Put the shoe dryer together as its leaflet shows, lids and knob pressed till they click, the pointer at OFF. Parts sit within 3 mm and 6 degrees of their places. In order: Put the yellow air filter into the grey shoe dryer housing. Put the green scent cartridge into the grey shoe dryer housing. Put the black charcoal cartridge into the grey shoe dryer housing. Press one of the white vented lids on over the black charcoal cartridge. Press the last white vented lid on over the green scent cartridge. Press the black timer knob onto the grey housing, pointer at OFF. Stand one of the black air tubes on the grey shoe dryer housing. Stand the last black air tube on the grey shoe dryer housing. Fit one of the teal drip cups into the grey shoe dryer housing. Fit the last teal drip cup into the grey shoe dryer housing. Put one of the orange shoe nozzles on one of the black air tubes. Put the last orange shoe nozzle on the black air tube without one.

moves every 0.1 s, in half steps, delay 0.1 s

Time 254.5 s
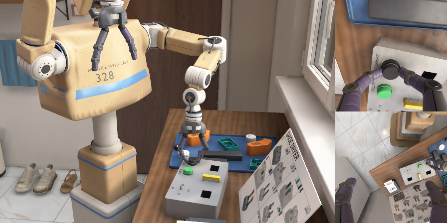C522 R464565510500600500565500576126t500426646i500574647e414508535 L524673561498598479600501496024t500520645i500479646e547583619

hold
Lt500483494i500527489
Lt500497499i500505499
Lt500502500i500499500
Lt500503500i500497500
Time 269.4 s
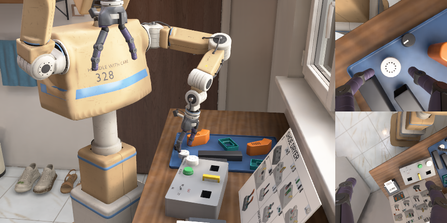C522 R464565510500600500565500576126t500426646i500574647e414508534 L519683605483598512559500581063t500540646i500461647e554585633

L496528505t500494500i500506500
L497518502t500488500i500512500
Lt500488500i500512500
L498500501500500500500t500488500i500512500
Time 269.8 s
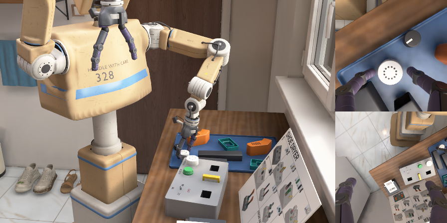C522 R464565510500600500565500576126t500426646i500574647e414508534 L518690605483598513559500581053t500535646i500465647e553590633

Lt500496499i500505499
Lt500486496i500520494
Lt500476490i500535485
L498494501t500471487i500542479
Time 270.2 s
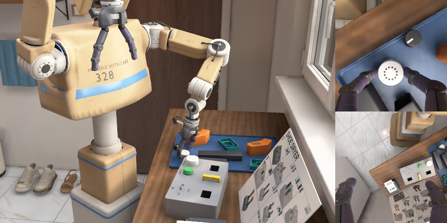C522 R464565510500600500565500576126t500426646i500574647e414508534 L518690605483598513559500581039t500528646i500472647e553590633

L498476501t500472488i500541480
L499452498500498500500t500471488i500543479e506462499
L497424483499484498500
L497406463499468498500
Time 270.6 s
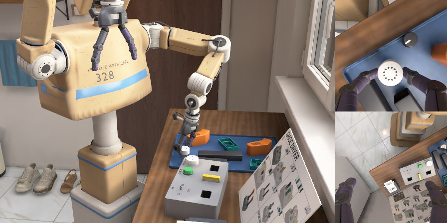C522 R464565510500600500565500576126t500426646i500574647e414508534 L519684604483598512558500582037t500526645i500472646e554586633

L498404437501456497500
L498416413501448497500
L497430395499442498500
L497444386499440498500
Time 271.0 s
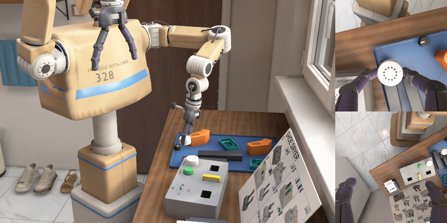C522 R464565510500600500565500576126t500426646i500574647e414508535 L519665589482598506528499596037t500526645i500472646e553575630

L497458382499438498500
L497470382498440501500
L497486382497442502500
L498504384497446502500
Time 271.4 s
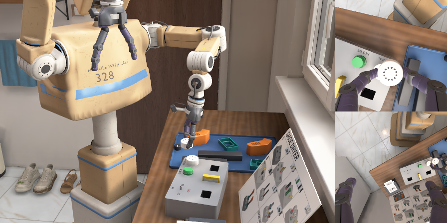C522 R464565510500600500565500576126t500426646i500574647e414508535 L519657564481598498483499599037t500526645i500472646e546572617

L499526406497456502500
L498540432497466502500
L501540465497480499500
L502530487497490499500
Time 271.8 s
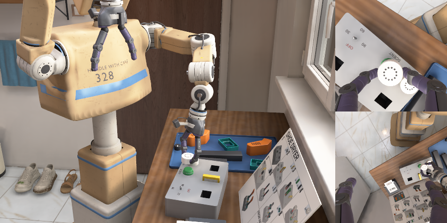C522 R464565510500600500565500576126t500426646i500574647e414508535 L518663545481598491455499589037t500526645i500472646e535577604

L500516500
hold
hold
L499498503
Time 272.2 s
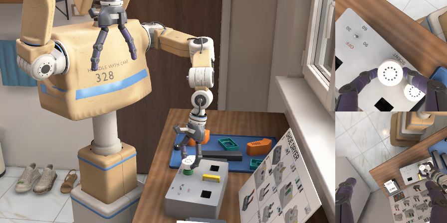C522 R464565510500600500565500576126t500426646i500574647e414508535 L518667544481598490453500588037t500526645i500472646e533580602

L499500503499500498500
L499504505496500498500
L500506507495500499500e512500509
L499506505
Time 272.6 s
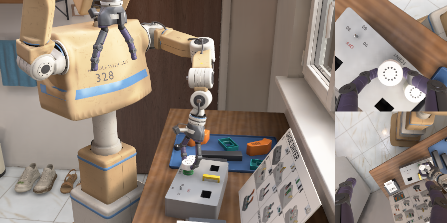C522 R464565510500600500565500576126t500426646i500574647e414508535 L518668544482598489453502588037t500526645i500472646e534581603

L500508504
L498510504
L499508503
L499508503
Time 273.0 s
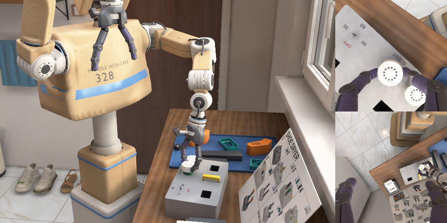C522 R464565510500600500565500576126t500426646i500574647e414508535 L518670545482598488453502588037t500526645i500472646e535582604

L499508503
L498510504
L498510504
L499508503
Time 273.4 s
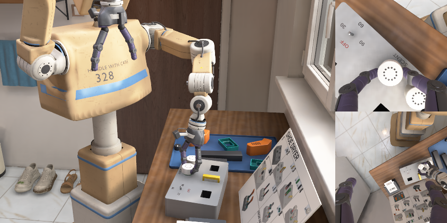C522 R464565510500600500565500576126t500426646i500574647e414508535 L518672545482598488453502588037t500526645i500472646e534583604

L501508502
L499510503
L499512503
L499512503
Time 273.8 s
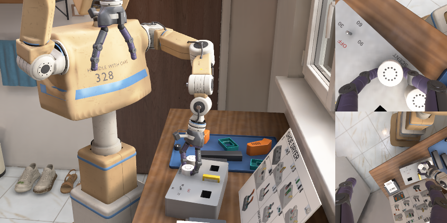C522 R463565510500600500565500576126t500426646i500574647e414508535 L518673545482598488453502588037t500526645i500472646e534584603

L499498503
hold
hold
hold
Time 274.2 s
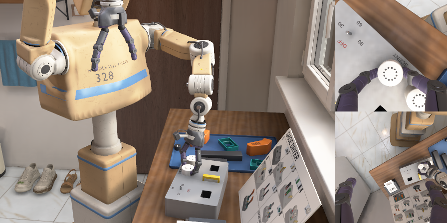C522 R464565510500600500565500576126t500426646i500574647e414508535 L518673545482598488453502588037t500526645i500472646e534584603

hold
hold
L499498503
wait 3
Lt500482494i500527491
Lt500497499i500505499
Lt500502500i500499500
Lt500504500i500497500
Lt500508500i500493500
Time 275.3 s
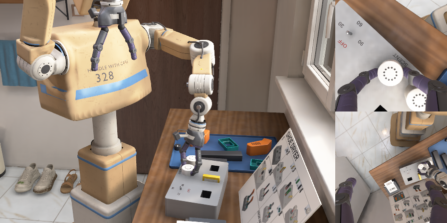C522 R464565510500600500565500576126t500426646i500574647e414508535 L518673545482598488453502588041t500528645i500470646e534584603

Lt500509500i500492500
Lt500507501i500494500
L498496504t500503501i500498500
L499490503
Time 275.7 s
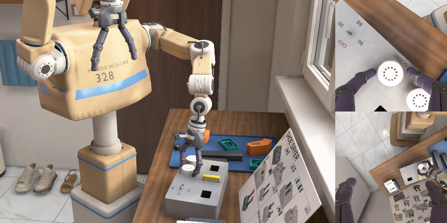C522 R464565510500600500565500576126t500426646i500574647e414508535 L518673545482598488453502588057t500537646i500463646e534584604

L502474503
L503462512499508498500t500499500i500502500
L503454529496526498500t500490498i500515497
L503456545492544498500t500497500i500503500
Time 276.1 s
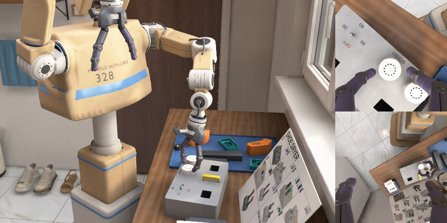C522 R464565510500600500565500576126t500426646i500574647e414508535 L519668546482598488457503590056t500537646i500464646e535581605

L503466561490562499500t500486497i500519496
L502478568489572497500t500501501i500496502
L501486566487576498500i500496501e535474545
L500490564487578498500
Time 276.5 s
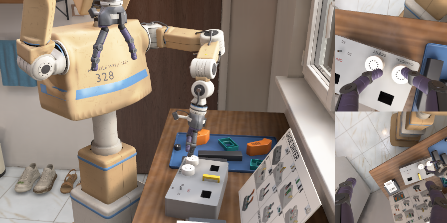C522 R464565510500600500565500576126t500426646i500574647e414508535 L520662558480597489501512599036t500528645i500475645e544576614

L499492563487576498500
L499494563486576499500t500501500
L497496559484576500500
L498498557484574500500
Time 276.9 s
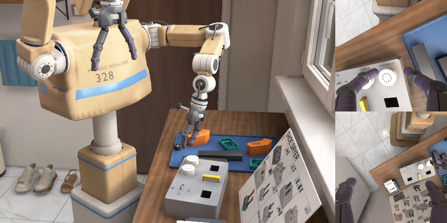C522 R464565510500600500565500576126t500426646i500574647e414508535 L520661571475596491553522582047t500532646i500468646e550571624

L498498557484574500500e517484537
L498500557481576499500e510484533
L500502556481576499500
L500502556481574499500
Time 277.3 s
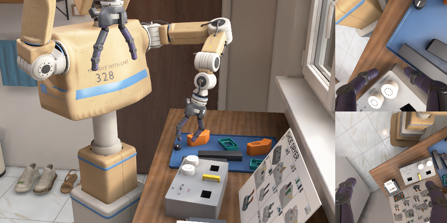C522 R464565510500600500565500576126t500426646i500574647e414508535 L519661583471596493588529538047t500532646i500468646e554568633

L499502554479574500500
L497506555478576501500
L495508556478576501500
L495508556478574501500e508492534
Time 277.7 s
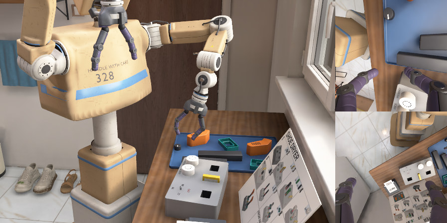C522 R464565510500600500565500576126t500426646i500574647e414508535 L519663594467594494594531483047t500532646i500468646e556567641

L496508558478574501500e507500535
L495510556476574502500e510514545
L496514558474574503500e504522544
L496518558474574503500e506528547
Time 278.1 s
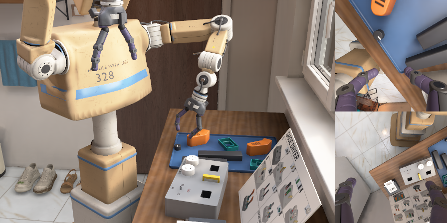C522 R464565510500600500565500576126t500426646i500574647e414508535 L519665606464593497570525433047t500532646i500468646e558568650

L494522557474572503500e505530545
L493528555474570503500e502532540
L491534552474568503500e500538537
L489538541477560504500
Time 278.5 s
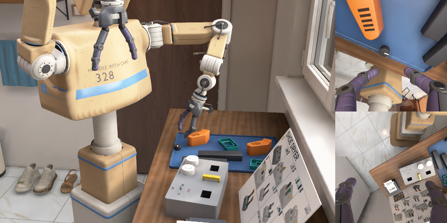C522 R464565510500600500565500576126t500426646i500574647e414508535 L518671618460592499526510404047t500532646i500468646e559574660

L488538528483542503500
L492528514491524501500
L494514506496510500500
hold
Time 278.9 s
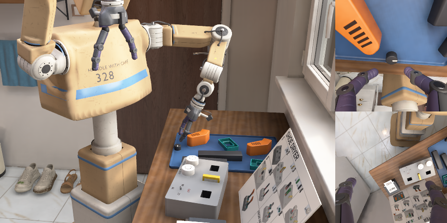C522 R464565510500600500565500576126t500426646i500574647e414508535 L516678623458591500499500400047t500532646i500468646e559580663

hold
hold
L494510497500504500500
L488524495500506500500
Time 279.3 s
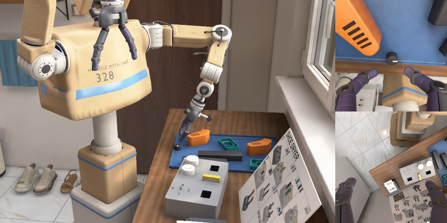C522 R464565510500600500565500576126t500426646i500574647e414508535 L516679623458591500499500400047t500532646i500468646e559581664

L486536496500506500500
L487538498500506500500e495538484
L489534502e495536491
L491526501t500494500i500506500
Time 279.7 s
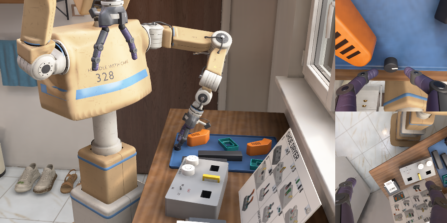C522 R464565510500600500565500576126t500426646i500574647e414508535 L514687622457590503494500400047t500532646i500468646e558586660

L493516500t500488500i500512500
L496506500t500488500
Lt500488500i500512500
Lt500497499i500504499
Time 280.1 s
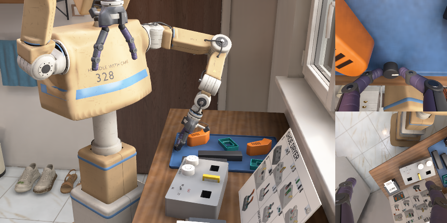C522 R464565510500600500565500576126t500426646i500574647e414508535 L513690622457590502494500400027t500522646i500478647e558590659

Lt500488495i500518493
Lt500478489i500533483
L496494500t500472486i500539478
L496476500
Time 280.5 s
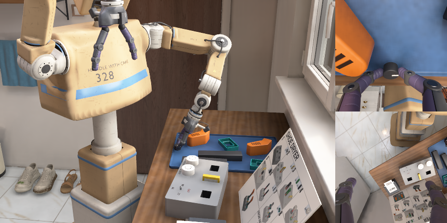C522 R464565510500600500565500576126t500426646i500574647e414508535 L513690622458591502494500400023t500520645i500480646e558590659

L497456495501498497500t500473487i500539479
L497440467502488496500
L494434434502478496500
L493440407501470495500
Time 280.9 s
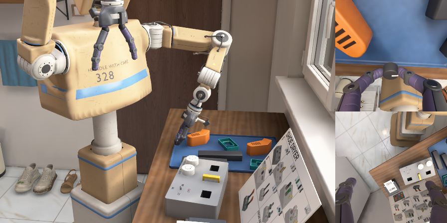C522 R464565511500600500565500576126t500426646i500574647e414508535 L513681618459591500500500400022t500519645i500480646e558586659

L492448394503464494500
L494454386503458494500
L494458386500456493500
L492464387499454494500e484482428
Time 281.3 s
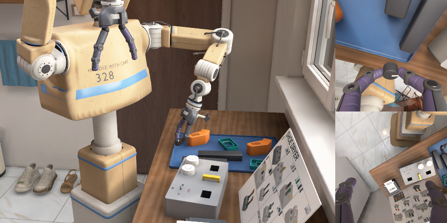C522 R464565510500600500565500576126t500426646i500574647e414508535 L513671595465593492527502404022t500519645i500480646e558581646

L491466385500452496500
L493470384498450497500
L492472382496450498500
L492476382496452500500
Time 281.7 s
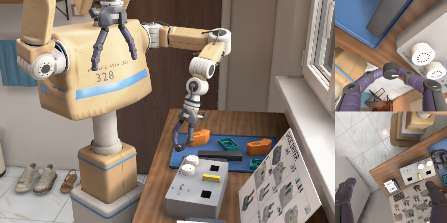C522 R464565510500600500565500576126t500426646i500574647e414508535 L512664570472594480559500419022t500519645i500480646e554578631

L493478384496452500500
L493484384494452501500
L494490381492454502500
L495498383492456502500
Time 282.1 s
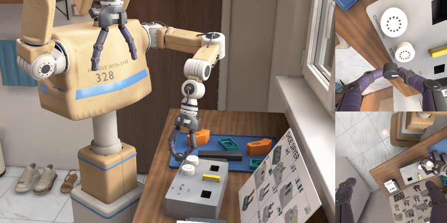C522 R464565510500600500565500576126t500426646i500574647e414508535 L511661545480593470582500443022t500519645i500480646e545579616

L495506387492460502500
L496518410494468501500
L499526434494476501500
L500530461496486500500
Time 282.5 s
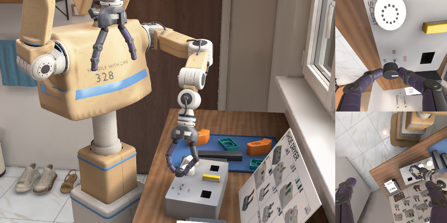C522 R463565510500600500565500576126t500426646i500574647e414508535 L510663522486592462594500467022t500519645i500480646e532582601

L503526485496494498500
L502514499
hold
hold
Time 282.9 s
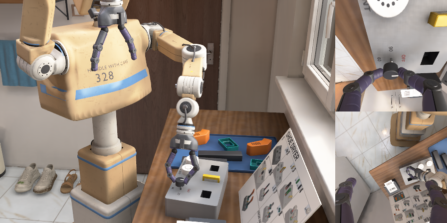C522 R464565510500600500565500576126t500426646i500574647e414508535 L510668518488591460596499471022t500519645i500480646e526586598

hold
hold
L500498504
L501498506
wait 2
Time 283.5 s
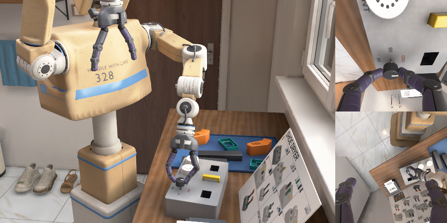C522 R463565510500600500565500576126t500426646i500574647e414508535 L510668518489591460596499471022t500519645i500480646e526587598

hold
L500498504499496503500
L502502508500492507500
L502504508500490507500
L500506504
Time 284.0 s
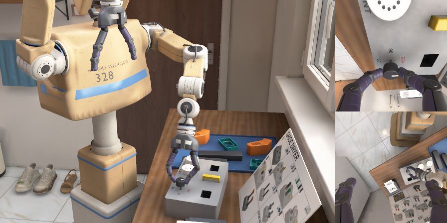C522 R463565510500600500565500576126t500426646i500574647e414508535 L511669519488591459596501474022t500519645i500480646e527587599

L500508504
L500508504
L499508503
L499508503
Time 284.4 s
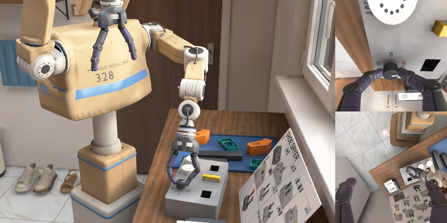C522 R463565510500600500565500576126t500426646i500574647e414508535 L511671519487590459597503476022t500519645i500480646e527589599

L499506503
L499506503
L499508505
L499508505
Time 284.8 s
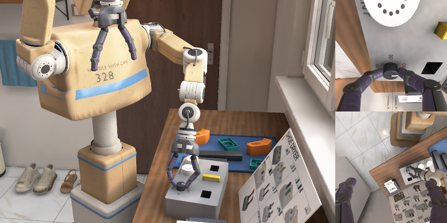C522 R464565510500600500565500576126t500426646i500574647e414508535 L511673519487590459597503476022t500519645i500480646e526590599

L499508505
hold
hold
L499498503
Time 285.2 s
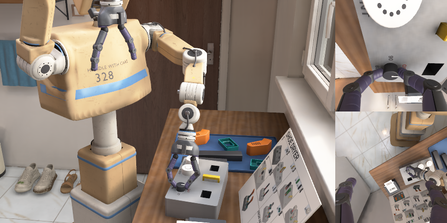C522 R463565510500600500565500576126t500426646i500574647e414508535 L511673519487590458597503476022t500519645i500480646e526591599

hold
hold
Li500540478
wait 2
L500498504t500484493i500526489
Lt500497499i500505499
Lt500502500i500499500
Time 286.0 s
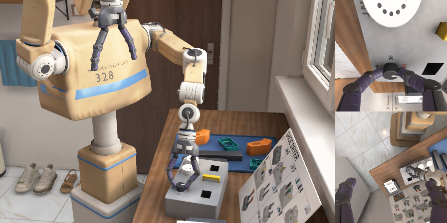C522 R464565510500600500565500576126t500426646i500574647e414508535 L511673519487590459597503476023t500519645i500479646e526591599

Lt500504500i500497500
L499500505t500508500i500494500
Lt500509501i500493500
Lt500506501i500495500
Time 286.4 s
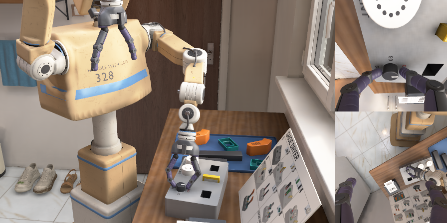C522 R464565510500600500565500576126t500426646i500574647e414508535 L511673519487590459597503476034t500525645i500475646e526591599

hold
L500494504499500498500t500502500
L501486506494500497500t500502500
L502476511488500495500t500501500
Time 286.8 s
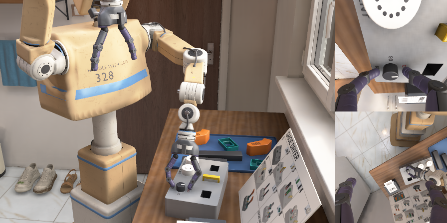C522 R463565510500600500565500576126t500426646i500574647e414508535 L511673519488590458597502476042t500529646i500471646e527591599

L504468514483500494500
L502464515477502492500
L503460517473502493500
L500462512473500493500
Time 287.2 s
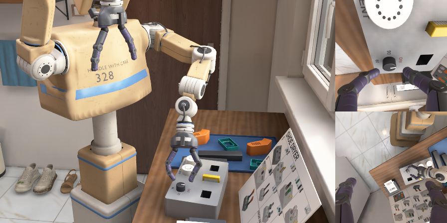C522 R464565510500600500565500576126t500426646i500574647e414508535 L512667521492584446597493476042t500530646i500471646e535590606

L497470502480500493500
L495480496488500495500
hold
L497494499497500499500
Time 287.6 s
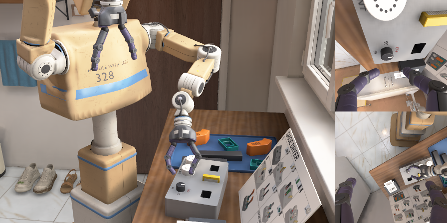C522 R464565510500600500565500576126t500426646i500574647e414508535 L511661521496577436596486477042t500530646i500471646e541590612

hold
L499498503
B500499501
B501493506
